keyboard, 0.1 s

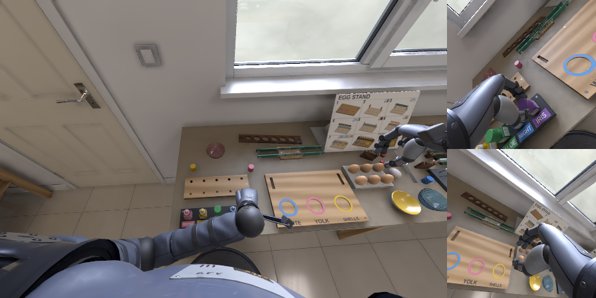R 436 363 251, 0 100 0, 16 0 99, 29, tips 15 25 124, 23 69 125, 6 69 125, -10 40 66, -22 39 59. L 98 632 204, 1 100 -1, -14 -1 -99, 21, tips 15 -27 124, 23 -62 125, 6 -63 125, -10 -40 64, -22 -39 58. Base. Head 9 53. Camera 1504, 0 79 61, 100 0 0

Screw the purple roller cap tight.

R> x1 L> e7 x15 thumb 0 -2 0 index 0 2 0 middle 0 1 0 ring 0 0 -2 little 0 0 -1
